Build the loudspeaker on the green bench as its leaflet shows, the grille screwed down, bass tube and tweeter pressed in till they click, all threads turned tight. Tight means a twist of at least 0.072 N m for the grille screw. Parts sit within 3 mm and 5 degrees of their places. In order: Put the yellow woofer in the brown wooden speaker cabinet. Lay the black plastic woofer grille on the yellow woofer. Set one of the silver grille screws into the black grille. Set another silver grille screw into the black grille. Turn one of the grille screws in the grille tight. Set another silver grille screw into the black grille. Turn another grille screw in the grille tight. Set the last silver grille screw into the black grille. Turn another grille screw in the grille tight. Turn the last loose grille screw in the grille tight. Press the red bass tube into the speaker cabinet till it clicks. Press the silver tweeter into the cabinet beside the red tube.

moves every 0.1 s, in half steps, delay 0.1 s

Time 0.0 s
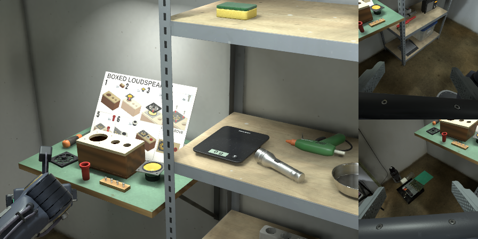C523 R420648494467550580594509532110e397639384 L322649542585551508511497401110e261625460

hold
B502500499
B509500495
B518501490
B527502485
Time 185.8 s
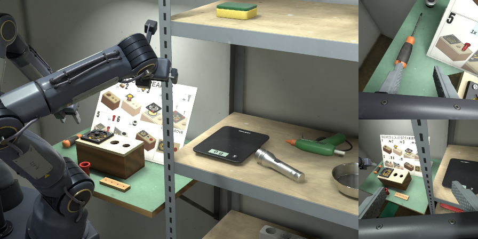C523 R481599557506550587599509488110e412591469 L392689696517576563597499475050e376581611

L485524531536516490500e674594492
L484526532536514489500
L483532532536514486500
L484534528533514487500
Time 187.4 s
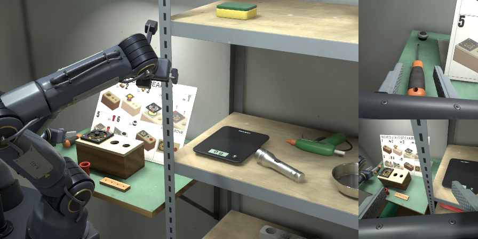C523 R481600557506550587599509488110e412591469 L387705708544531585589500454050e409630635

L512530521
L511532523
L509530518
L506522512
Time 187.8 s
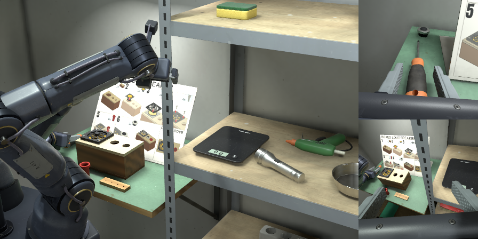C523 R481600557506550587599509488110e412591469 L390712713543531585589500454050e409636637

L504514506
L501506503
hold
hold
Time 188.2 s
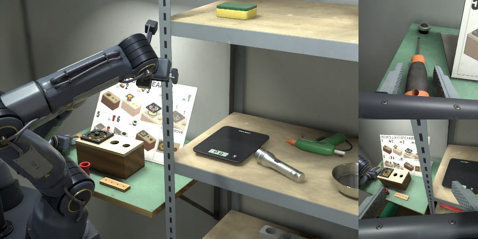C523 R481600557506550587599509488110e412591469 L391714714543531585589500454050e409638638

L498498499500500500469
hold
hold
hold
hold
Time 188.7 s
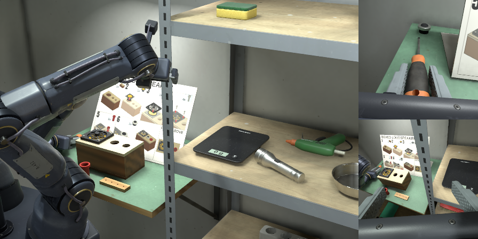C523 R481600557506550587599509488110e412591469 L390714714543531585589500454032e409638638

hold
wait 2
Le493490505
Le480478515
Le471472519
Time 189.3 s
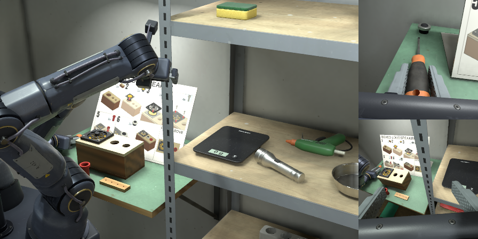C523 R481600557506550587599509488110e412590469 L390714714543531585589500454032e407635639

L498494499e473472516
L499484497e485472504
L499470497497500501500e494464490
L498448495491498505500e496436471
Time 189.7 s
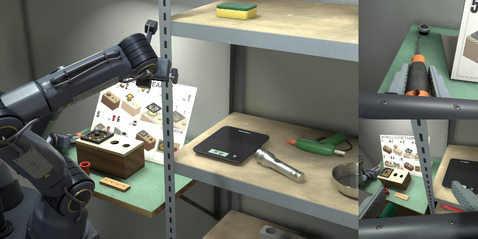C523 R481600558506550587599509488110e412591469 L390711714543532584589500454032e404629640

L499432488485496508500e491406454
L500426482477496511500
L502422477469494514500
L503422470466492515500e431364416
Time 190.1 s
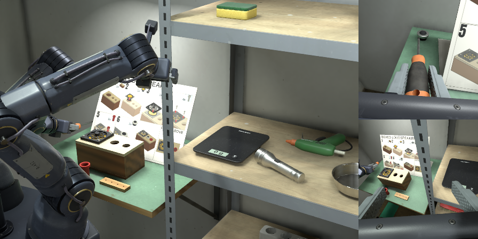C523 R481600557506550587599509488110e412591469 L391696711537549579590500457032e399605628

L507424466469492514500e403372420
L509430462469490514500
L508436464470486512500
L506446474476478508500
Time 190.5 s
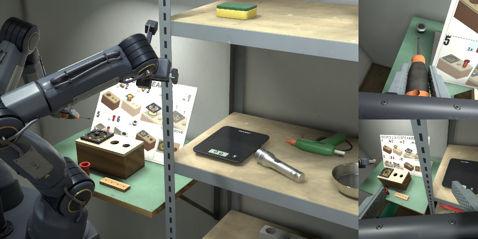C523 R481600557506550587599509488110e412591469 L393680702523571566594499467032e374581613

L503452479481470507500
L503460479482468505500e425488500
L505464476483468503500e459494498
L508466475483468503500
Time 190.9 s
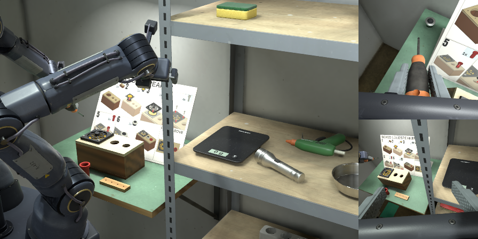C523 R481599557506550587599509488110e412591469 L394672698508579561599499488032e355577612

L508468473482468500500
L508470473482468500500
L511470472481468498500
L511472472481470498500
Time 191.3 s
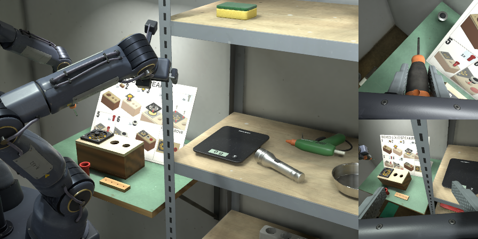C523 R481600557506550587599509488110e412591469 L396665693495587550599499512032e355576611

L511472472484470497500
L514474471484468497500
L515474469482468496500
L516476470483470494500
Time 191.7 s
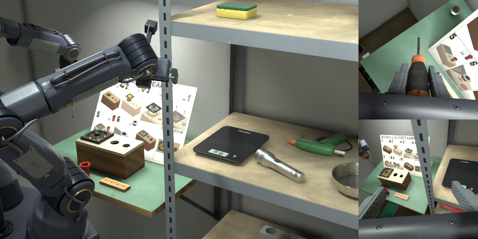C523 R481600557506550587599509488110e412591469 L399660686487593535594500535032e358577611

L516476470484468492500
L516478470485468490500
L516478470485468490500
L516480470486470491500
